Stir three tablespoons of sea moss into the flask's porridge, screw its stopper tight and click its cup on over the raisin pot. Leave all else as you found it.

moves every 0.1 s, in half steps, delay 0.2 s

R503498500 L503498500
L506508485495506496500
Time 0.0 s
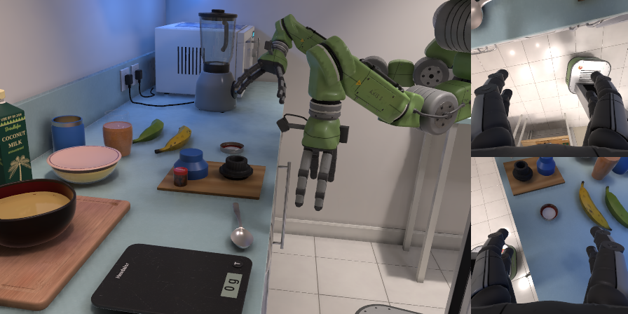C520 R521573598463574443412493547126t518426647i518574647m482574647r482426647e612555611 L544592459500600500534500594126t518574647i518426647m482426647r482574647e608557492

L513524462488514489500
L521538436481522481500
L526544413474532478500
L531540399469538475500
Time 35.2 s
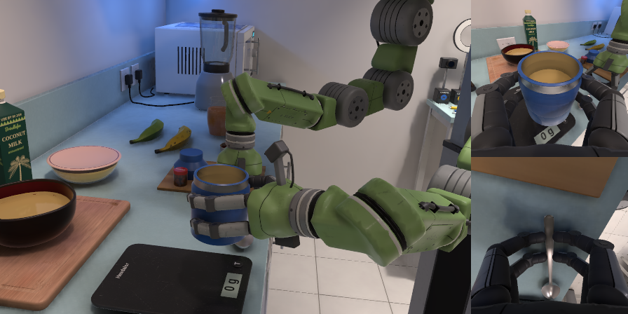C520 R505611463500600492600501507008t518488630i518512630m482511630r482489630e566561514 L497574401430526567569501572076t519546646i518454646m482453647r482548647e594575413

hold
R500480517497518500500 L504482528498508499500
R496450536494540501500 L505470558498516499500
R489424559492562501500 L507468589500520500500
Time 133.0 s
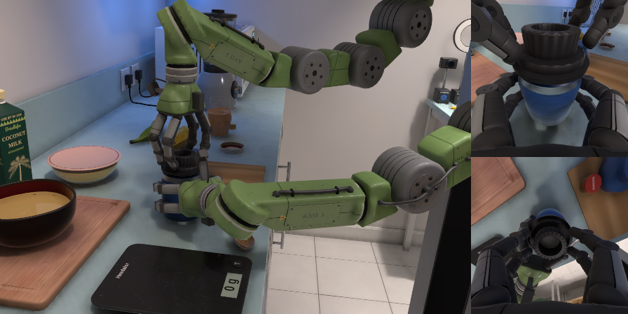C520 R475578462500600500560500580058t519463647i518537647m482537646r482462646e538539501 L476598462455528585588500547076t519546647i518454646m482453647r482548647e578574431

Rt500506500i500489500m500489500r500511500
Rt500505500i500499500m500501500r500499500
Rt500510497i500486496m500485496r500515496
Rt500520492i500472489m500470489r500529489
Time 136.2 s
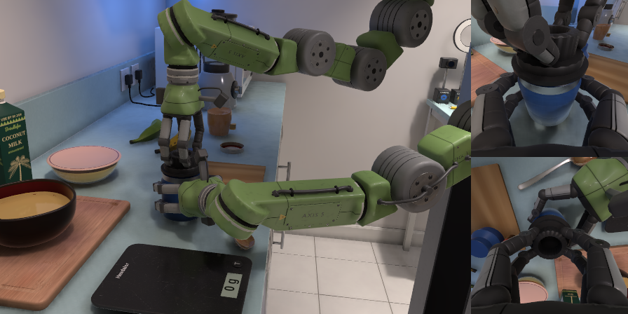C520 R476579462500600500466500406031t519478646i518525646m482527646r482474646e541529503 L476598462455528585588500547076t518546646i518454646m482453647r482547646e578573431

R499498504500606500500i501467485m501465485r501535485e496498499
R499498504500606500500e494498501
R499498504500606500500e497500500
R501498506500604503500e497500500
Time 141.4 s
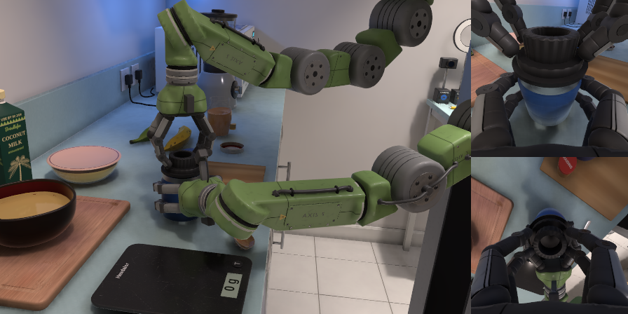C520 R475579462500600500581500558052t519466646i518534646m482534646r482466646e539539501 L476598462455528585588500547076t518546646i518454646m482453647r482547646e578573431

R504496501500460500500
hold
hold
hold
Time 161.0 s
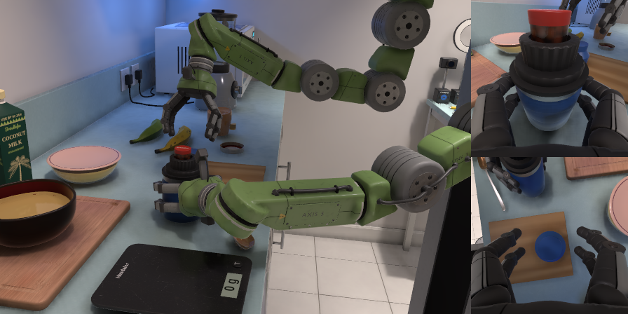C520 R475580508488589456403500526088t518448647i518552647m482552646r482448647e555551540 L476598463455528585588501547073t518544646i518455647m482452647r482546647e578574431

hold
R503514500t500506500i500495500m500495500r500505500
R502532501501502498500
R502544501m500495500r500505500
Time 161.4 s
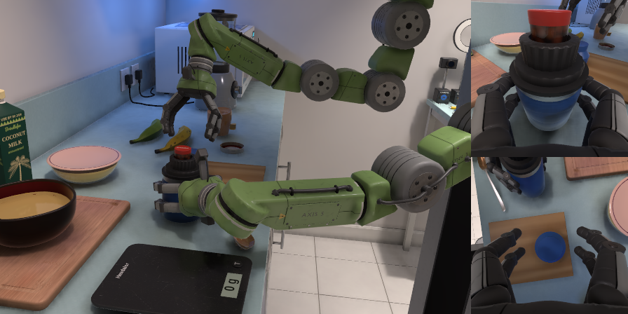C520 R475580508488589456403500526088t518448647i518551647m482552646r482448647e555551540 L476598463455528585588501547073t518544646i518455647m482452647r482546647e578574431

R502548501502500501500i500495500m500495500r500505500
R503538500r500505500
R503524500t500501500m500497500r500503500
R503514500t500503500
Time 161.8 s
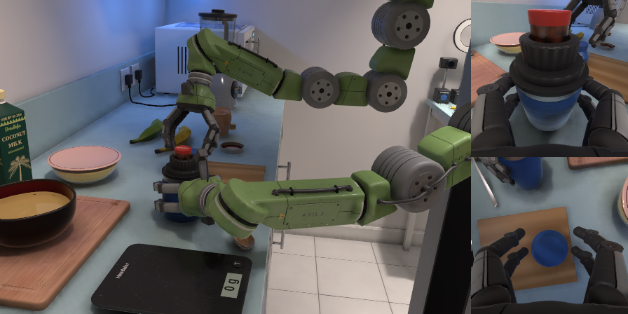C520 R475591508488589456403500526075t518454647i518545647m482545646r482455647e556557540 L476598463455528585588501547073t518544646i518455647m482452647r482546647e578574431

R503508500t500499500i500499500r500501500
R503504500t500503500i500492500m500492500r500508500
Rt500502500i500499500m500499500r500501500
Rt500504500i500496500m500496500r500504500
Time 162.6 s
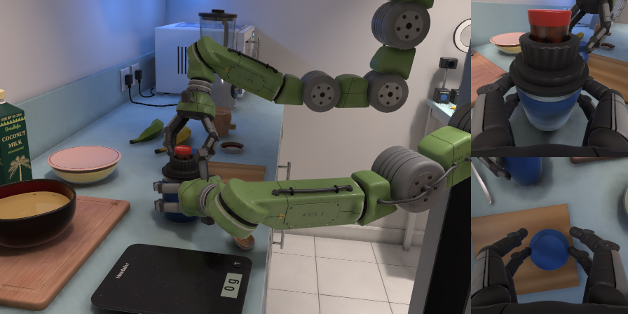C520 R474594509488589456403500526067t518458647i518540647m482540647r482460647e557558540 L476598463455528585588501547073t518544646i518455647m482452647r482546647e578574431

Rt500511500i500495500m500495500r500505500
Rt500505500i500495500m500501500r500499500
Rt500501499i500496499m500495499r500505499
Rt500506498i500488497m500486497r500514497
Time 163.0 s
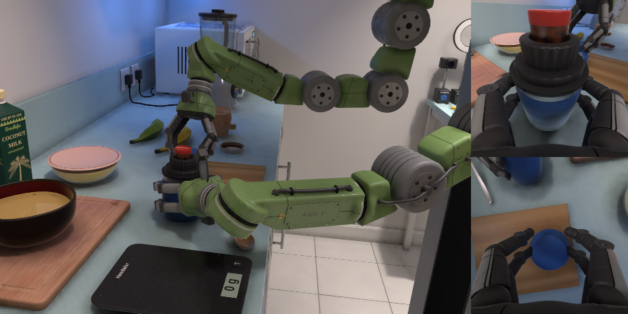C520 R475594509488589456403500526046t518470647i518532647m482535647r482465647e557558540 L476598463455528585588501547073t518544646i518455647m482452647r482546647e578574431

Rt500511497i500482495m500479495r500521495
Rt500512497i500483495m500477494r500523494
Rt500495501i500509502m500495500r500505500
Rm500494500r500506500
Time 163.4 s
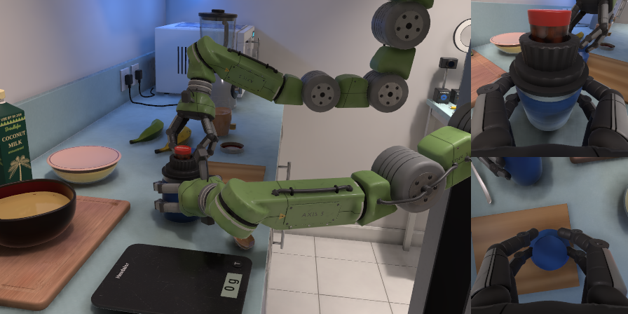C520 R474594509488589456403500526019t518480644i518515642m482534646r482467646e557558540 L476598463455528585588501547073t518544646i518455647m482452647r482546647e578574431

Rt500492502m500493500r500507500
Ri500505501m500491500r500508500
Rm500490500r500509500
Rm500489499r500511499
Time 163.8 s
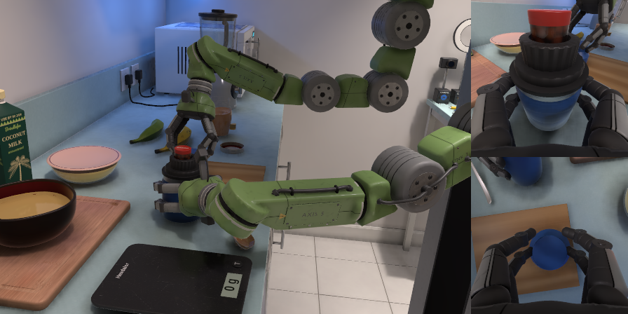C520 R475594509488589456403500526041t518471646i518528646m482534647r482466647e557558540 L476598463455528585588501547073t518544646i518455647m482452647r482546647e578574431

R504494498m500489498r500512498
R503472492500498500500m500488498r500513498
R503442485500496500500m500487497r500513497
R503416472500494500500m500486497r500514497
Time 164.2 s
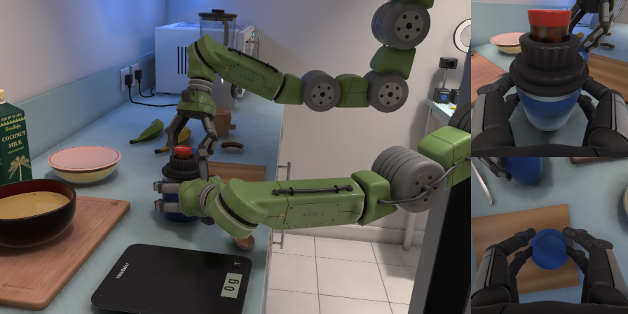C520 R475592508488589456403500526042t518471646i518529646m482534648r482466648e556557539 L476598463455528585588501547073t518544646i518455647m482452647r482546647e578574431

R505404456500492500500m500485497r500515497
R504402444500490500500m500484496r500516496
R503408435500488500500r500517496e466442468
R504414426500486500500m500483496r500518496
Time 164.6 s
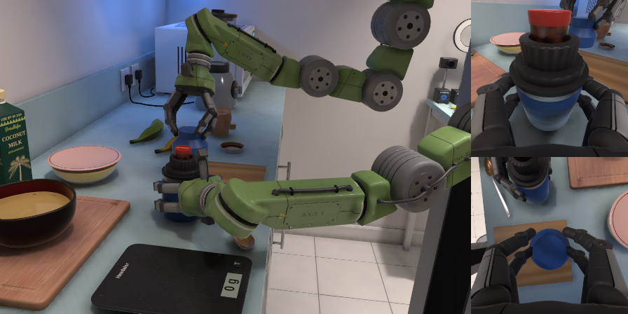C520 R475575501490589456402500521042t518471646i518529646m482534648r482466648e554548537 L476598463455528585588501547073t518544646i518455647m482452647r482546647e578574431

R504422419500486500500m500482495r500518495
R505434412500486500500m500481495r500519495
R506444406500484500500m500480495r500520495
R506462400500482500500m500479495
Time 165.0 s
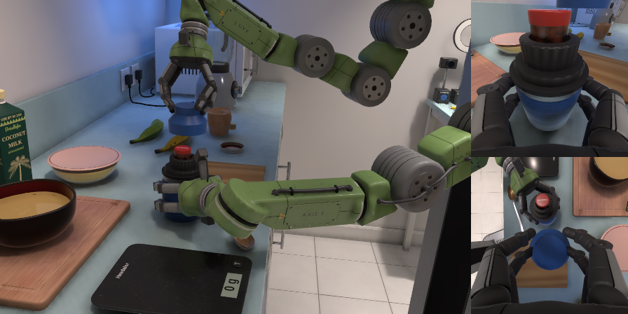C520 R475557484495589456401500511042t518471646i518529646m482534647r482467647e548535530 L476598463455528585588501547073t518544646i518455647m482452647r482546647e578574431

R504482399499482502500r500521495
R504510419499486502500m500478494r500522494
R505530449499490502500m500477494e486522472 Le498498499
R503532475m500476494r500523494
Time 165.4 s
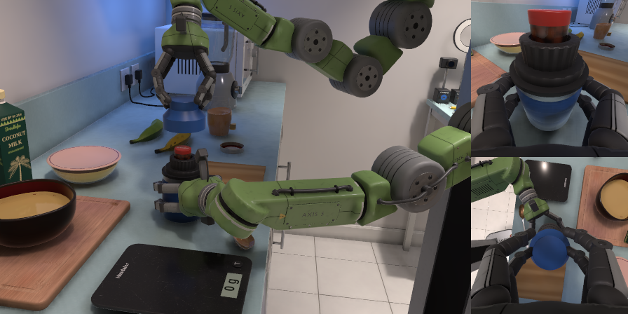C520 R476551462502590456400501497042t518471646i518529646m482534647r482467647e542524518 L476598463455528585588501547073t518544646i518455647m482452647r482546647e578574431

R503524490497498500500m500475493r500524493
R504512498r500525493
Rm500474493
Rm500473492r500526492
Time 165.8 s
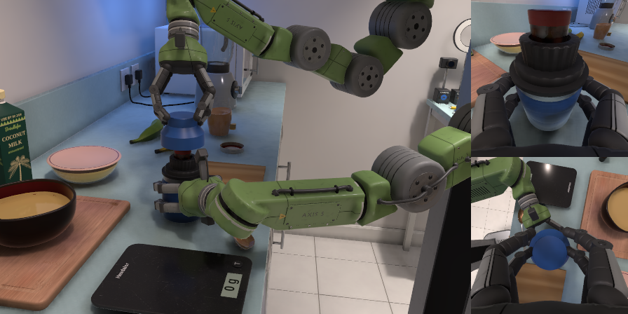C520 R476557457504589455400501494042t518471646i518529646m482534647r482467647e541528514 L476598462455528585588501547073t518544646i518455647m482452647r482546647e578573431

Rm500472492r500527492
hold
Rm500471491r500528492
Rm500470491
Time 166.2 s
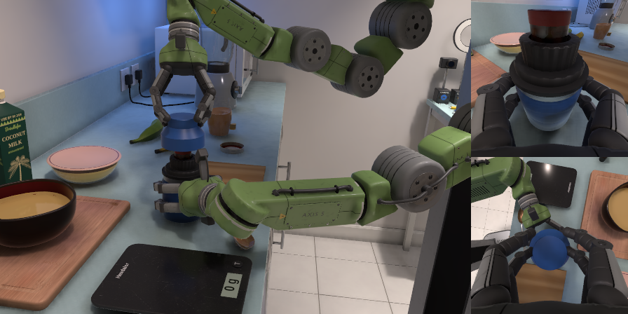C520 R476557457503589455400501494042t518471646i518529646m482534647r482467647e541529514 L476598462455528585588501547073t518544646i518455647m482452647r482546647e578573431

Rm500469490r500529491
R504504501r500530491
R504516501m500468490
R504528501m500467489r500531490
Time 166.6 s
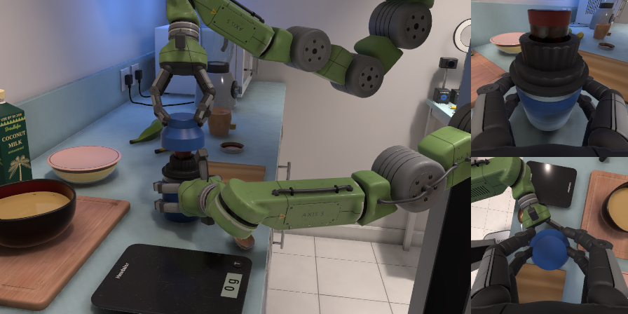C520 R476557457503589455400501494042t518471646i518529646m482533647r482467647e541529514 L476598462455528585588501547073t518544646i518455647m482452647r482546647e578573431

R503538502m500466489r500532490
R503538502
R504532501m500465488r500533489
R504526501r500534489
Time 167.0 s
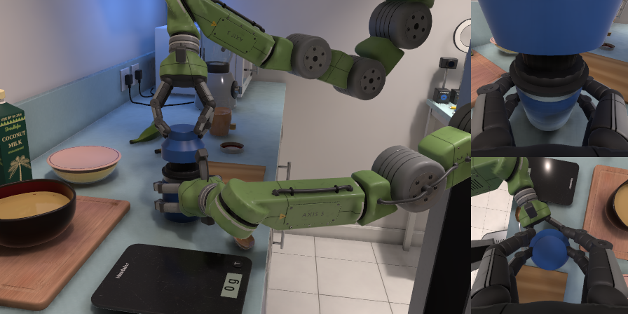C520 R477565457503589455400501494042t518471646i518529646m482533647r482467647e542533515 L476598462455528585588501547073t518544646i518455647m482452647r482546647e578573431

R504522501m500464488
R502520501m500463487r500535488
R502520501
R503522502m500462486r500536488
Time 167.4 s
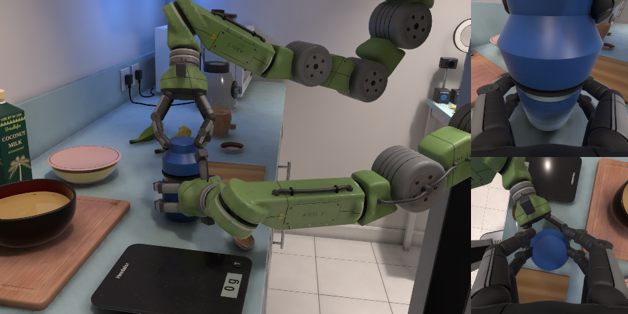C520 R477571457503589455400500494042t518471646i518529646m482533647r482467647e542538515 L476598463455528585588501547073t518544646i518455647m482452647r482546647e578573431

R503530500r500537488
R503536500m500462486r500538487
R501538498m500462486r500540487
R501542498
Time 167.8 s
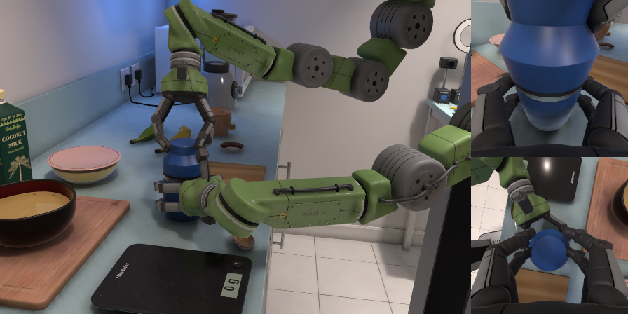C520 R477571457502589454400500494042t518471646i518529646m482532646r482466646e542539515 L476598463455528585588501547073t518544646i518455647m482452647r482546647e578573431

R503544500501498498500m500462487r500541487
hold
hold
R503538500
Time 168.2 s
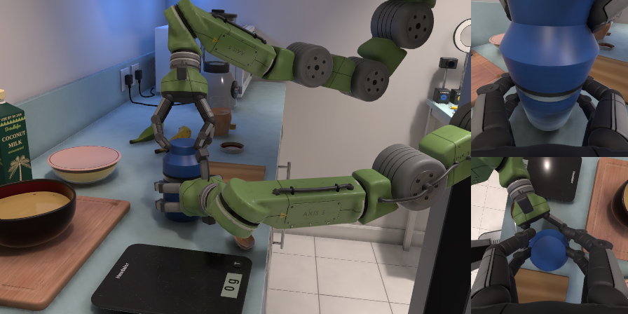C520 R477571457503589455400500494042t518471646i518529646m482531646r482465646e542538515 L476598463455528585588500547073t518544646i518455647m482452647r482546647e578573431

R504530498
R504518498
R503506500m500462488
R503500500
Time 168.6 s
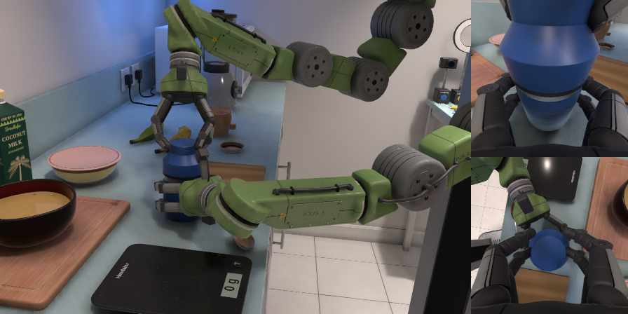C520 R477571457503589455400500494042t518471646i518529646m482532646r482465646e542538515 L476598463455528585588500547073t518544646i518456647m482452647r482546647e578573431

R504494498
R504492498
R503490500
Rm500462486r500540485
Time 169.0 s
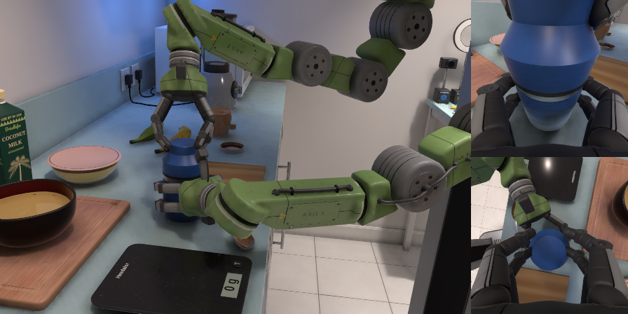C520 R477571457503589455400500493042t518471646i518529646m482532647r482466647e542537515 L476598463455528585588500547073t518544646i518456646m482453647r482546647e578573431

Rm500461485
Rr500541484
hold
Rt500496500i500504500m500464485r500538485
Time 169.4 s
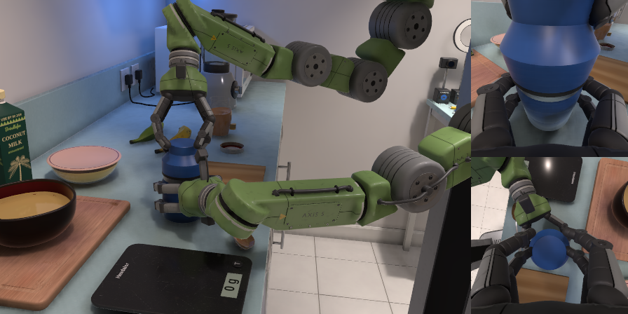C520 R477571457503589455400500493042t518471646i518529646m482532648r482467647e543537515 L476598462455528585588500547073t518544646i518456646m482453647r482546647e578574431

R503496502t500490500i500510500m500469488r500532488
R503500502t500486501i500515501m500476491r500526491
Rt500485500i500516500m500482493r500521493
Rm500485494r500518494
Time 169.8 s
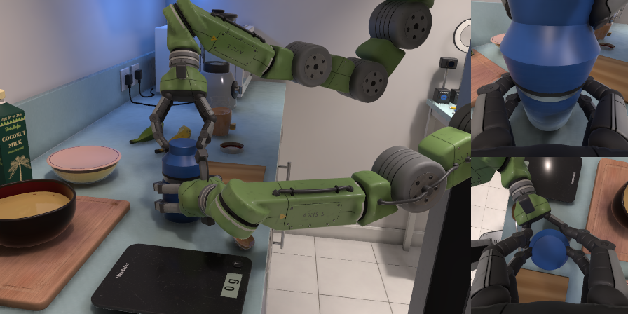C520 R477571457503589455400500493055t518464646i518535646m482532647r482466647e543538515 L476598462455528585588500547073t518544646i518456646m482453647r482546647e578573431

Rt500495500m500487496r500516495
R503494502i500502500m500489497r500513496
R503480502m500492498r500510497
R505462504m500494499r500508498
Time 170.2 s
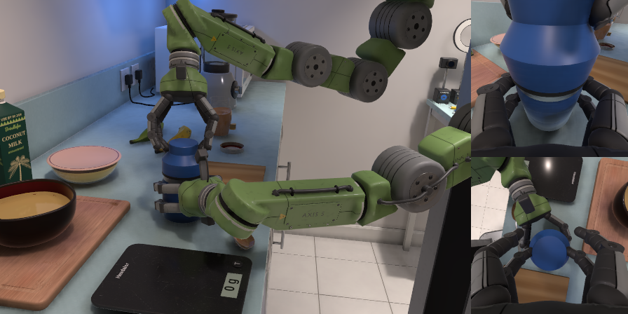C520 R477571457504589455400501493080t518452647i518548646m482534646r482466646e543538515 L476598462455528585588500547073t518544646i518456646m482453647r482546647e578573431

R514442508m500497499r500505499e497474500
R527434514m500499500r500503499
R553444529m500512502r500488502
R575450540m500516502r500483502
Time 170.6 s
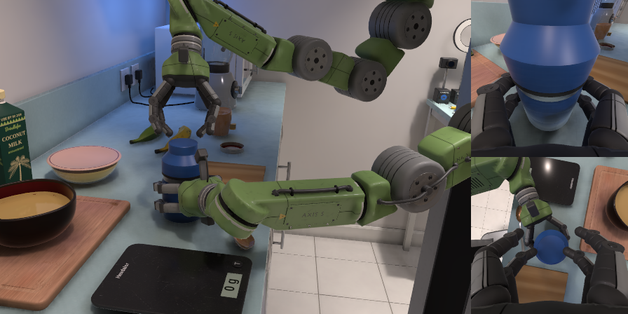C520 R478562458503589455400500493081t518452647i518548647m482531645r482471645e543534515 L476598462455528585588501547073t518544646i518456646m482453647r482546647e578573431

R571462539m500513501r500485501
R557472531
R540484519
R526492512e509502504 Le497498498
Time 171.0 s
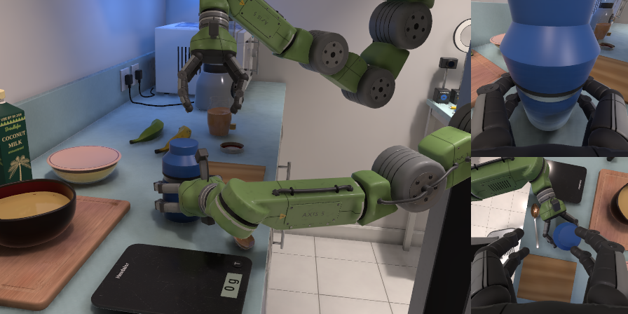C520 R493551466502589454400499494081t518452647i518548647m482546647r482454647e555531521 L476598463455528585588501547073t518544646i518456646m482453647r482546647e578573431

R513496507m500501500
hold
hold
hold
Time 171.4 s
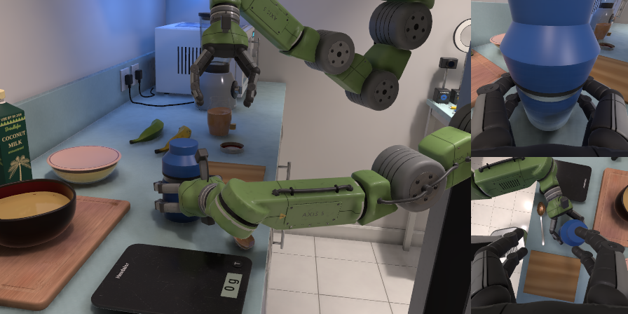C520 R496549468503589455400500493081t518452647i518548647m482547647r482452646e556531522 L476598462455528585588500547073t518544646i518456646m482453647r482546647e578573431

hold
hold
L513488472500496500500
L523478445500490500500
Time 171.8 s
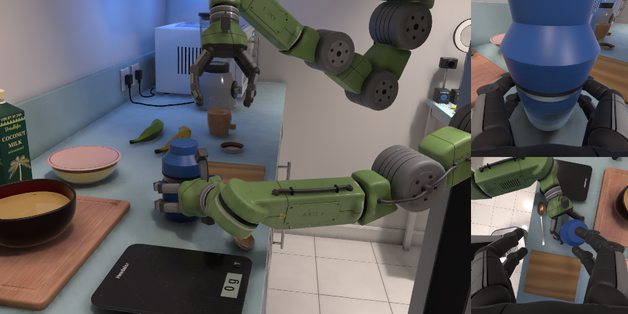C520 R496550468503589455400500493081t518452647i518548647m482548647r482452646e556531522 L476598462455528585588501547073t518544646i518456646m482453647r482546647e578573431

L530466418500484503500
L536456403502480504500
L542456397502478501500
L544458398502476501500
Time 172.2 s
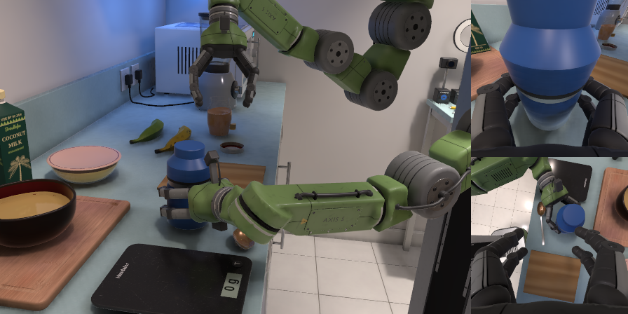C520 R495550468504589455400500493081t518452647i518548647m482548647r482452646e556531522 L480594449447528580584500555073t518544646i518456646m482453647r482546647e584575429

L543462400500474503500
L544466401499474502500
L546466400499472502500
L546466400499472502500
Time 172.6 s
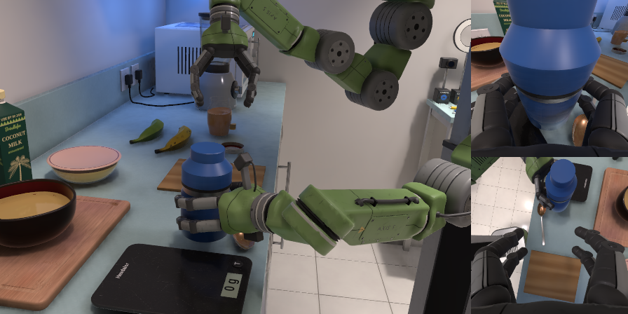C520 R496550468504589455400500493081t518452647i518548647m482548647r482452646e556531522 L491587423432528567570500571072t518544646i518456646m482453647r482546647e597577425

L548466399500472500500
L550466400502472501500
L552468402500470503500
L550468403499470502500
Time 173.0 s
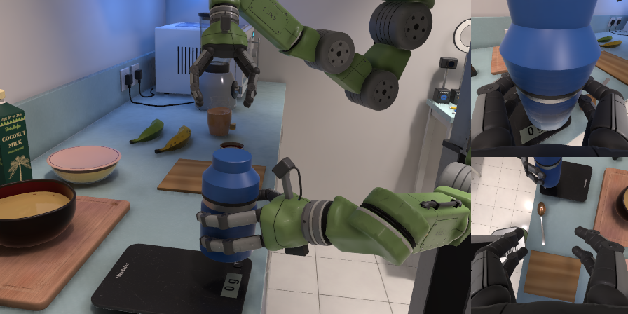C520 R496550468504589455400500493081t518452647i518548647m482548647r482452646e556531522 L500582403420528553556500583072t518544646i518456646m482453647r482546647e603577424

L550468403499468502500
L550466403499468502500
L554468406499468502500
L555464404499468502500
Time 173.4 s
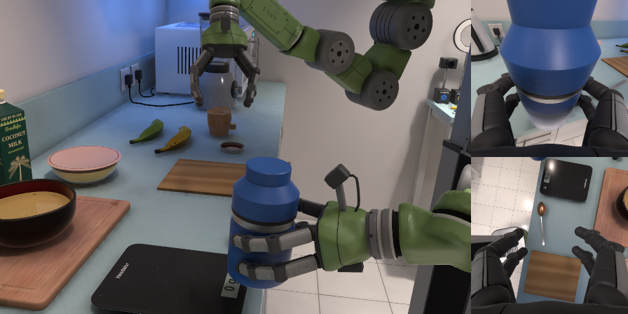C520 R496550467503589455400500493081t518452647i518548647m482548647r482452646e556531522 L512577378409527531532500595072t518544646i518456646m482453647r482546647e610577422

L556464405499468502500
L557462408497468500500
L559460409497466500500
L558458413499468502500
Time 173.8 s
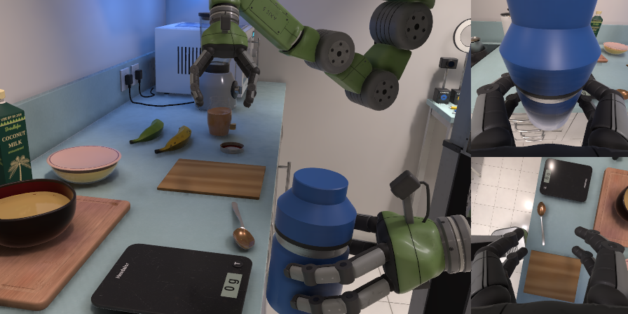C520 R496550467503589455400500493081t518452647i518548647m482548647r482452646e556531522 L523572359404527512512500599072t518544646i518456646m482453647r482546647e613576420

L550460430499474502500
L539464449499478502500
L528470468500484500500
L519478484498492499500
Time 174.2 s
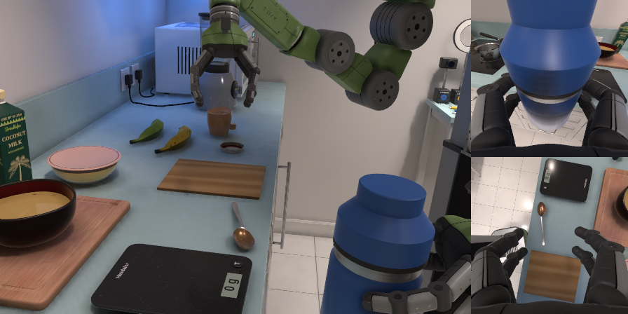C520 R496550467503589455400500493081t518452647i518548647m482548647r482452646e556531522 L535565340404527490489500599072t518544646i518456646m482453647r482546647e617574416

L512484494497496500500
L504490501
hold
hold
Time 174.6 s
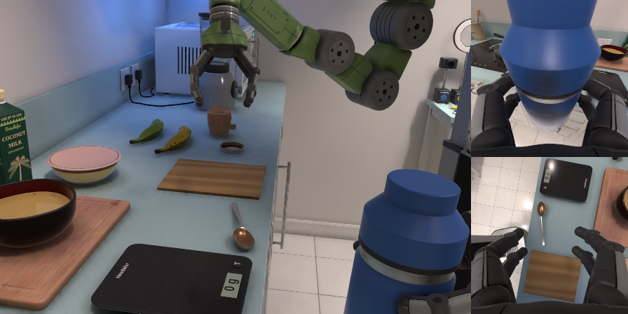C520 R496550467503589455400500493081t518452647i518548647m482548647r482452646e556531522 L537563337405527486485501599072t518544646i518456646m482453647r482546647e617573416

Lt500472496i499545485m499547486r499451487 B500499499
B500497493
L502492504500500500500 B500492482
L503492507 B500486469
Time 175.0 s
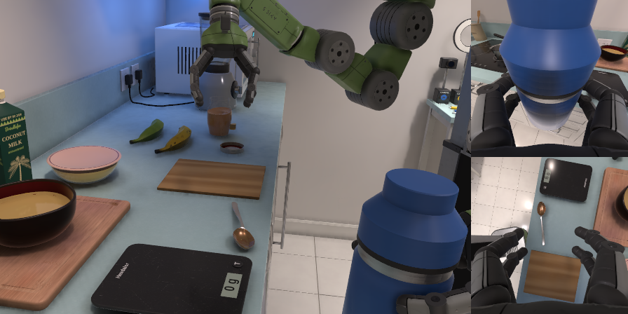C520 R496550468503589455400500493081t518452647i518548647m482548647r482452646e556531522 L537563338405527486485501599073t518545646i518456646m482453647r482546647e617573416

B501481457
B501476447
B500472439
B499470432
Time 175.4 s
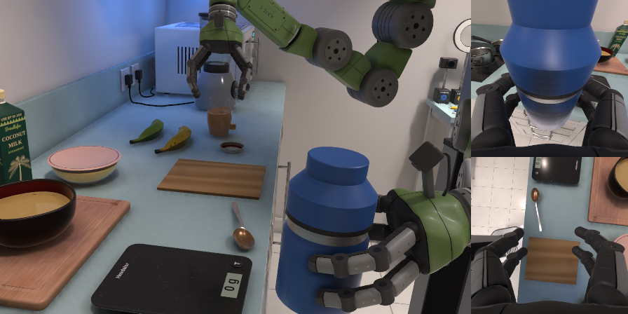C520 R492550489498589455400500504081t518452647i518548647m482548647r482452646e557531535 L519563355404527496496500600073t518545646i518456646m482453646r482546647e609573424

B499468428
B500467426
B500467426
B499469429
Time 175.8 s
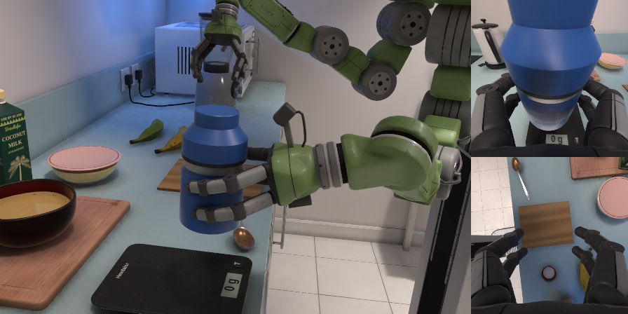C520 R491550533489589456403500525081t518452647i518548647m482548647r482452646e564531562 L489563397405527517517501598073t518545646i518456646m482453646r482546647e592573443

B499470433
B500473440
B500478450
B500483460
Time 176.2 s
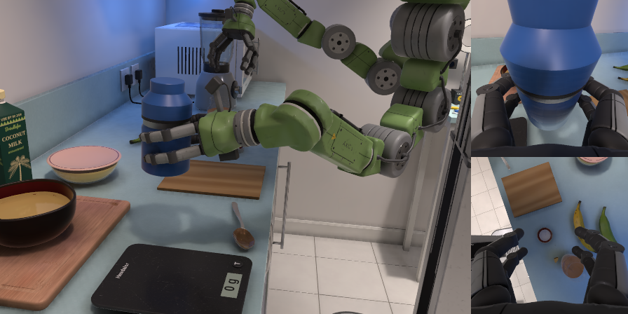C520 R500550581479589460412500547081t518452647i518548647m482548647r482452646e581531595 L467563449412527538540501592073t518545646i518456646m482453646r482546647e576573473

B500488472
B501493484
B501497493
B503497490
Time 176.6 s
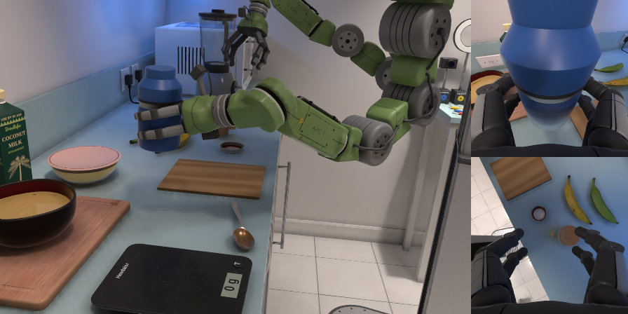C520 R508550598476589462416500555081t518452647i518548647m482548647r482452646e588531604 L462563470415527546548501588073t518545646i518456646m482453646r482546647e573573483

B507493477
Lt501471495i499545486m499547486r499451487 B511488463
Li499545486m499547486r499451487 B514483452
Li499545486m499547486r499451487 B517480443
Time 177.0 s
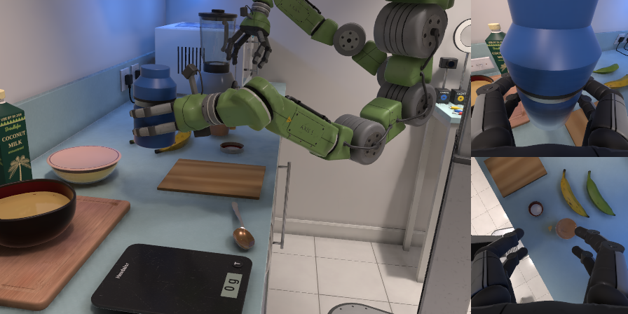C520 R510549609473590465420500560081t518452647i518548647m482548647r482452646e592531612 L456563484419527552554500584073t518545646i518456646m482453646r482546647e568573492

Li499545485m499547486r499451487 B519477435
Li499545485m499547486r499451487 B520475430
Li499545486m499547486r499451487 B521474427
B520475426
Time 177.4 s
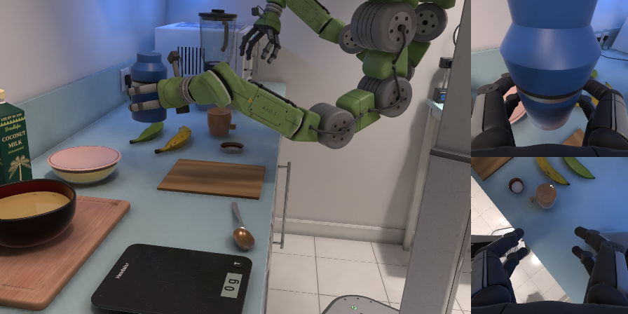C520 R521550642468589469432501573081t518452647i518548647m482548647r482452646e600531627 L447563527429527565567501574073t519545646i518456646m482453646r482546647e560573511

B520476427
B519477432
B518478438
B515481446
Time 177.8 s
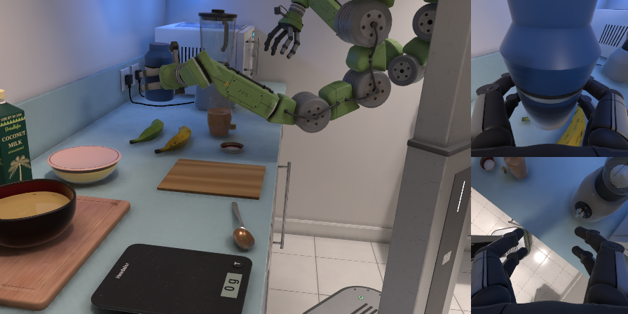C520 R544550679461589477450500586081t518452647i518548647m482548647r482452646e618531646 L446563584445527579582501557073t519545646i518456646m482453646r482546647e553573543

B513485455
B510489467
B506493480
hold
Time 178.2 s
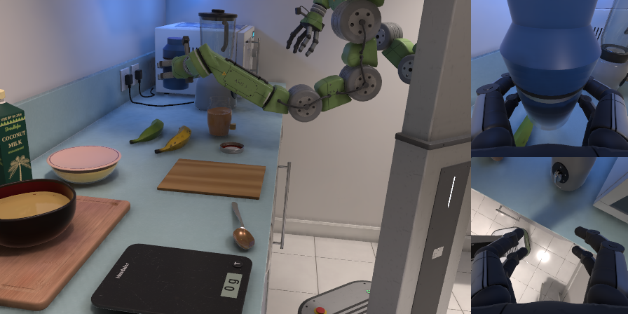C520 R567550703458589483465501593081t518452647i518548647m482548647r482452646e636531660 L454563625459527587590501543073t519545646i518456646m482453646r482546647e552573571

hold
hold
hold
hold
